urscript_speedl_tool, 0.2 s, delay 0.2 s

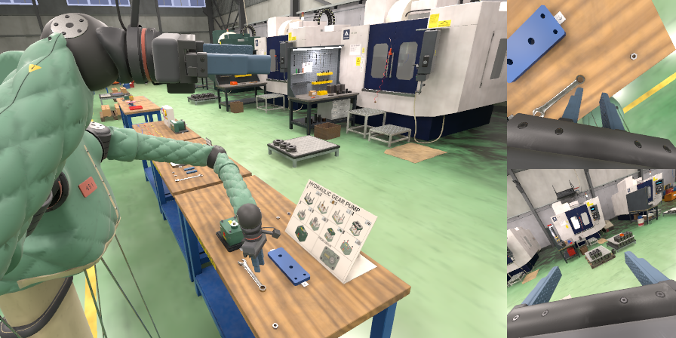R -3 9 415, 98 7 18, 17 11 -98, 110. L -14 733 835, 13 99 -6, -40 0 -92, 30. Base. Camera 881, -2 38 92, 100 5 0

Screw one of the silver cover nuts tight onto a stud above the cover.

speedl(in_tool([0.000, -0.002, -0.001, 0.00, 0.00, 0.00]), a=5) # right
rq_move(0) # right
speedl(in_tool([0.132, 0.193, 0.110, 0.05, -0.23, -0.43]), a=5) # left
rq_move(185) # left
set_base([0.000, 0.000, 0.00])
